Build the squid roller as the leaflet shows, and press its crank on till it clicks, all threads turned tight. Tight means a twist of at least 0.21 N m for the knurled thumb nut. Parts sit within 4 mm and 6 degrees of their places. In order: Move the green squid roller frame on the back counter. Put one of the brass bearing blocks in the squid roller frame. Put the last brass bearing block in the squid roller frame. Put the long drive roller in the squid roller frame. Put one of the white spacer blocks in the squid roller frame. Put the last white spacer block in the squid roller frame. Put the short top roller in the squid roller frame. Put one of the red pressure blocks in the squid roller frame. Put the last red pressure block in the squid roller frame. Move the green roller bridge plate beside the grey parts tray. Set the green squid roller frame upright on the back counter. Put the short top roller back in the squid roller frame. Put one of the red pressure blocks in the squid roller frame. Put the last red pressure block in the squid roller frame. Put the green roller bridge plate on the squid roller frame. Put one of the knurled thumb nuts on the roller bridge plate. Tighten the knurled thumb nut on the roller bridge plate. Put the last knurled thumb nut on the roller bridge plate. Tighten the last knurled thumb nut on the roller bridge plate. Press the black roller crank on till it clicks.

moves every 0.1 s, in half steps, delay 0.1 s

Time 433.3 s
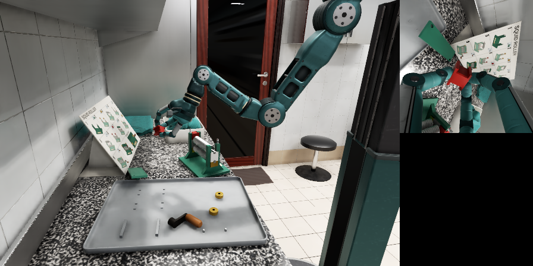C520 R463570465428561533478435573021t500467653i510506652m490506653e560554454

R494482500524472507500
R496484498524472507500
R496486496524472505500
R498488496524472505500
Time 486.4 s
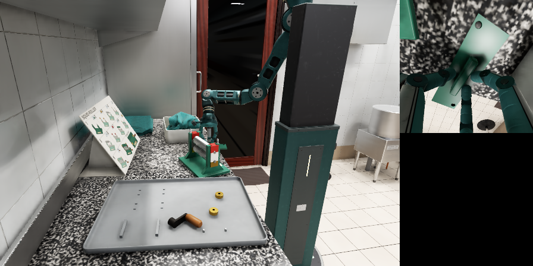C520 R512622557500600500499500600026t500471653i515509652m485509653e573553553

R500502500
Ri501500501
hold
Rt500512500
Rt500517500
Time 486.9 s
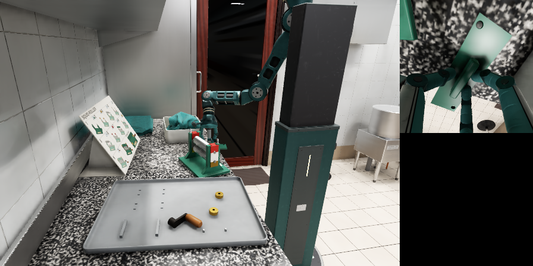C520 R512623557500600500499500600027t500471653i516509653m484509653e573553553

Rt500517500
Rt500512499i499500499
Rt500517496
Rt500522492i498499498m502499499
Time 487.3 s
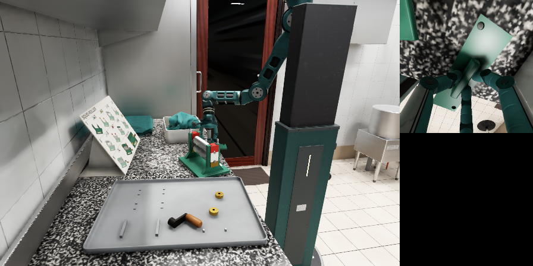C520 R512623557500600500499500600020t500483655i517510653m484509653e573553553

Rt500526488i496498497m503498498
Rt500529483i494497497m504497497
Rt500529481i492496496m506497496
Ri490494496m507496496
hold
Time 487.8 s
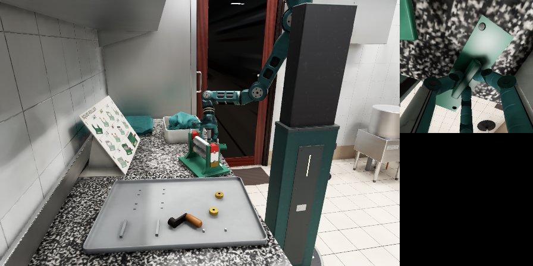C520 R512623557500600500499500600019t500486655i517510653m483510652e573553553

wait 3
R502502498
hold
hold
R500482498
R496460498500502498500
R490440503500504500500
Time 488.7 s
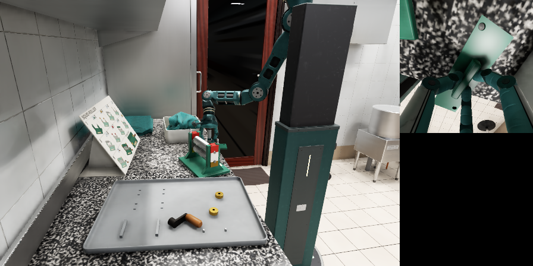C520 R513623557500600500499500600019t500486655i517510653m483510652e574553553

R488424507502506502500
R486420509504510504500
R483418511504516504500
R479416513504522506500
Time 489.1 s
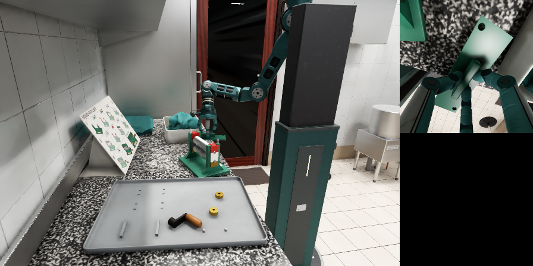C520 R510608558499600502504498600019t500486655i517510653m483510652e574553553

R473412515504528508500
R473410513504532508500
R475408511503532510500
R480406507501534512500
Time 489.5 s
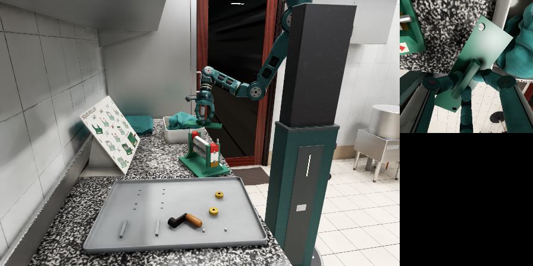C520 R505590561495600506524496597019t500486655i517510653m483510652e571552554

R484406505499534512500
R488406503497534512500
R492408498495532512500
R498418494493530512500
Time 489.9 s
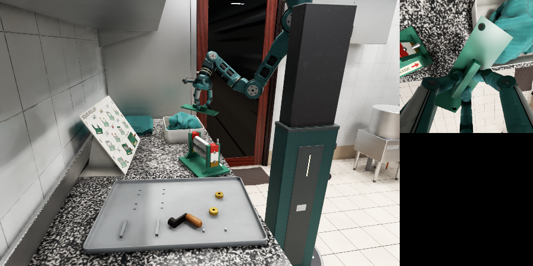C520 R501571563488599507547500588019t500486655i517510653m483510652e568550556

R502428492493526512500
R504440492493520510500
R504452494494514508500
R502472496496508504500
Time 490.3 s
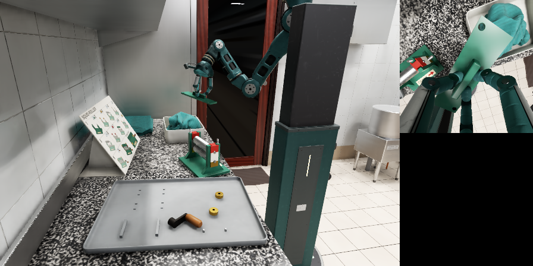C520 R500556561480598505563509577019t500486655i517510653m483510652e565549557

hold
hold
hold
B499500500
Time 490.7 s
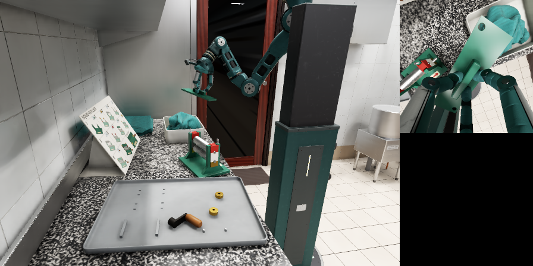C520 R500553561479598504566511574019t500486655i517510653m483510652e564548557

R504496500 B493500500
B481500500
B468500500
B456500500
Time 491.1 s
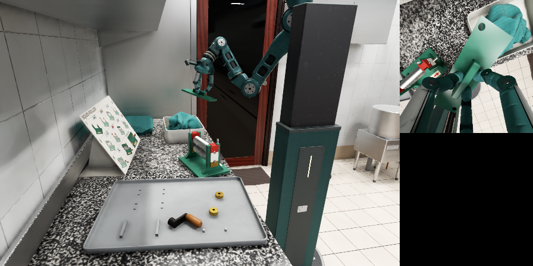C520 R501553559479598503566512574019t500486655i517510653m483510652e565548553

B447500500
B441500500
B438500500
B438500500
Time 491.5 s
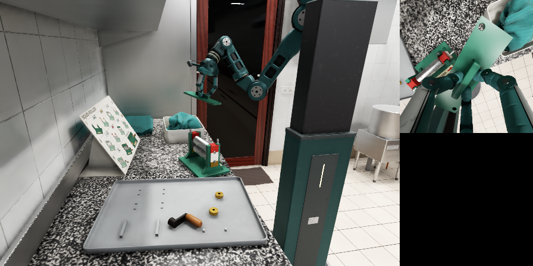C520 R505553535479598504566511575019t500486655i517510653m483510652e569548532

B442500500
B449500500
B459500500
B470500500
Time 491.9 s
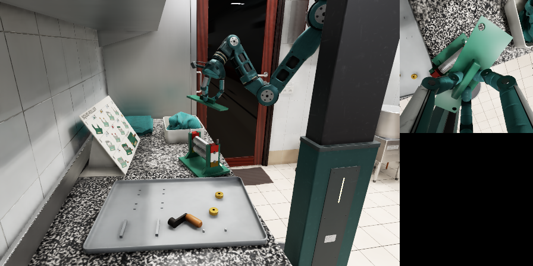C520 R509553510479598504566511575019t500486655i517510653m483510652e573548507

B483500500
hold
hold
hold
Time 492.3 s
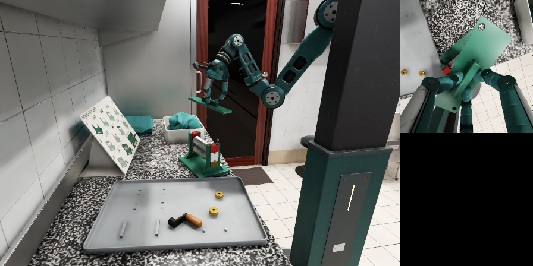C520 R511552501479598504566511575019t500486655i517510653m483510652e575548498

hold
hold
hold
hold
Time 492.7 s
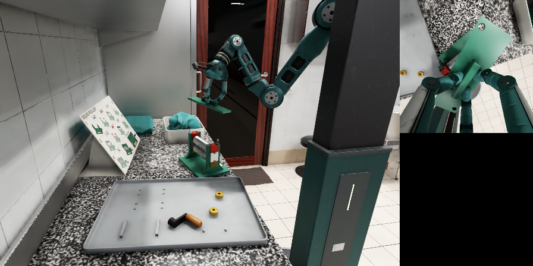C520 R510553503479598504566511574019t500486655i517510653m483510652e575548499

hold
hold
R496508500498506498500
R490522497494512494500
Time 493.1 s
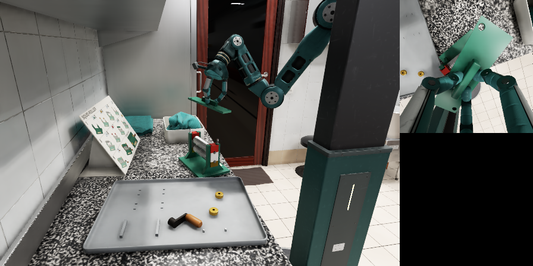C520 R510553503479598504566511575019t500486655i517510653m483510652e575548499

R484534493493518490500
R482542495493522488500
R480554497493524488500
R480564499493526486500
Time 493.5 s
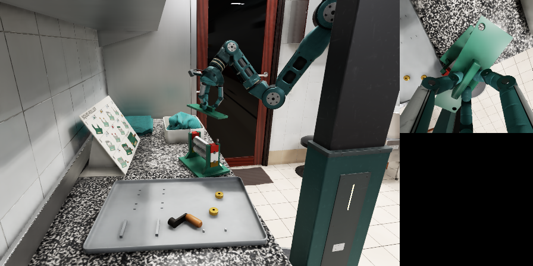C520 R507561502486599501575510565019t500486655i517510653m483510652e575549497

R486564499495526486500
R492558498499522490500
R496546498502518492500
R498534498502514494500
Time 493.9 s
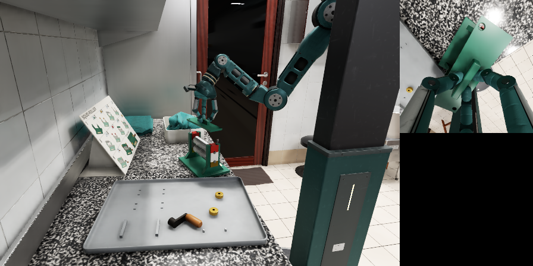C520 R504575502496600500587503550019t500486655i517510653m483510652e577550495

R498516498
R500502500
hold
hold
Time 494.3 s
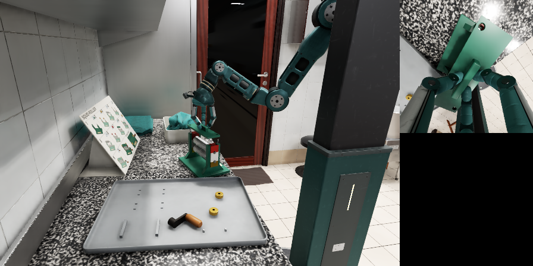C520 R503581501499600500590500544019t500486655i517510653m483510652e578551494

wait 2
R502494500
R502492500
hold
R502494500
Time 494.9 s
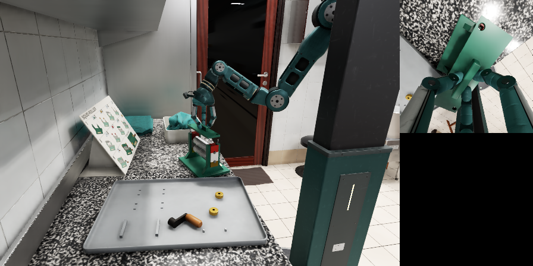C520 R503580501499600501590500545019t500486655i517510653m483510652e578551494

hold
hold
R504500498
R506504494498500502500
R506506494
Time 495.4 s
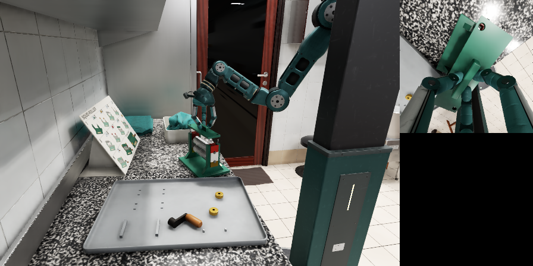C520 R504581501499600500590501545019t500486655i517510653m483510652e578551494

R504504496
hold
R500498500
R500496500
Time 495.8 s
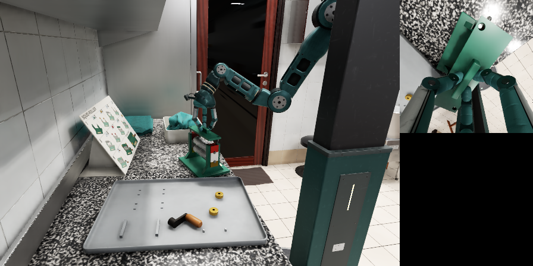C520 R504583500498600500590502545019t500486655i517510653m483510652e580552493

hold
R502494500500498500500
R502496500500498502500
R502498500500498502500
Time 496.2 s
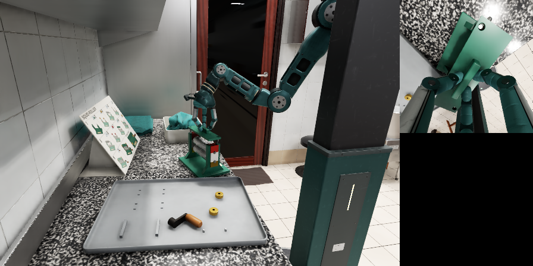C520 R504583500498600500589501545019t500486655i517510653m483510652e580551493

R502502500
R500506500
R500510500
R502512500
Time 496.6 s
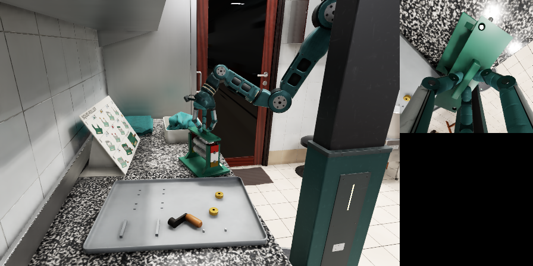C520 R504585500498600500589502546019t500486655i517510653m483510652e580552493

R502512500
R502510500
R502504500
hold
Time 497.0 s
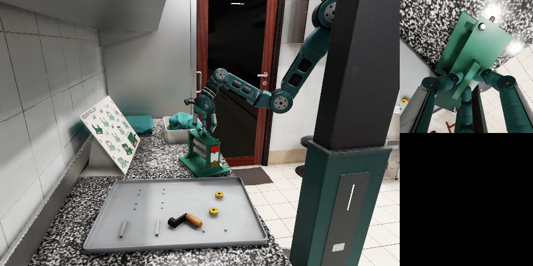C520 R504588500498600500589502546019t500486655i517510653m483510652e581552493

hold
Rt500490500i502501500m496503500
Rt500488497i504502500m493504500
Rt500488496i505503500m490506500
Rt500486497i505503500
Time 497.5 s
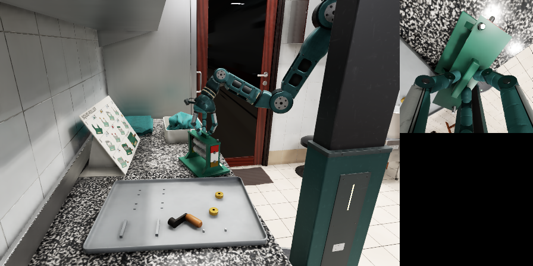C520 R504587501497600500589502546030t500477653i519511653m479512652e582552493

R500506498t500493501i501501500m499500500
Rt500500502i499499500m504498500
Rt500505502m505497500
Rm504498500
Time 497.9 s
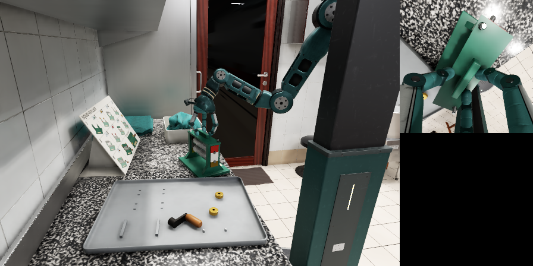C520 R504588500498600500589502546038t500470653i521512653m476514652e582552493

Rt500503500
hold
hold
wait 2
R500500502
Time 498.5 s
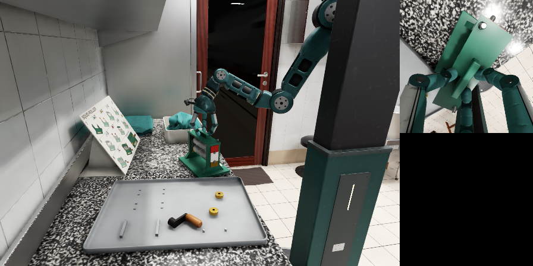C520 R504588500498600500589502546032t500474653i520512653m479512652e582552493

R498500502
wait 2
R500500500i500500499
hold
R502494500
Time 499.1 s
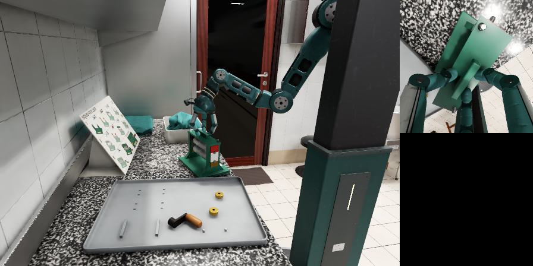C520 R504588501498600500589502546032t500474653i520512653m479512652e581552493

R504482502
R504470502
R502460502
R500456500
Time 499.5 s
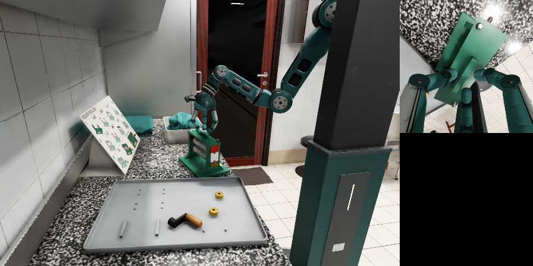C520 R504585501497600500589502546032t500474653i520512652m479512652e581552493

R500456500
R502466500
R502482500
hold
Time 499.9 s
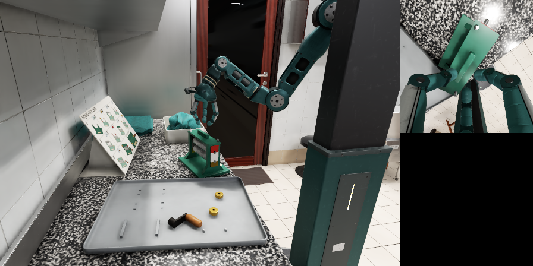C520 R504575501497600500589502546032t500474653i520512652m479512652e578550494

R500500500
hold
R500500496502496502500
R499500486502490504500
R499502476502484506500
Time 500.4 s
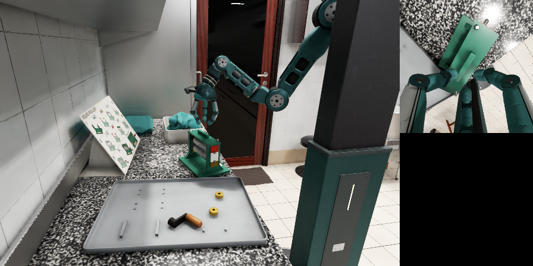C520 R504575501497600500588502547032t500474653i520512652m479512652e577550494

R500502470505480510500
R502502462505474512500
R502500454505468514500
R503500442507462518500
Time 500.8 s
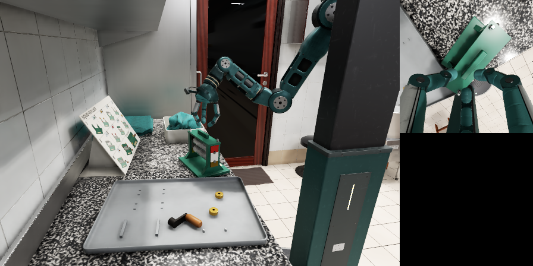C520 R504576494490600502580506560032t500474653i520512652m479512652e580552492

R504496430507458524500
R508494419505452528500
R512492415506450530500
R517490413506450530500
